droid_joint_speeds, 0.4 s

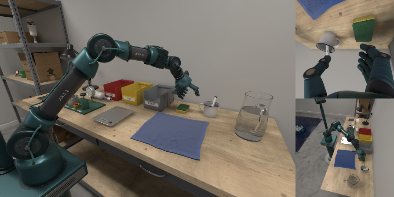R joints 32 38 71 0 33 -108, 709 -435 139, 51 -33 -79, 31 93 -19, 77, tips 0 -49 145, 35 47 147, 12 46 146, -12 47 147, -35 47 147. Camera -130 -651 423, 79 50 -35, 53 -85 -2

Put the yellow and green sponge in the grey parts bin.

[0.00, 0.30, -0.52, -0.35, 0.88, -0.10, 0.38, 0.000, 0.000, 0.000, 0.000, 0.000, 0.000, 0.000, 0.000, 0.000, 0.000, 0.000, 0.000, 0.000, 0.000, 0.000]
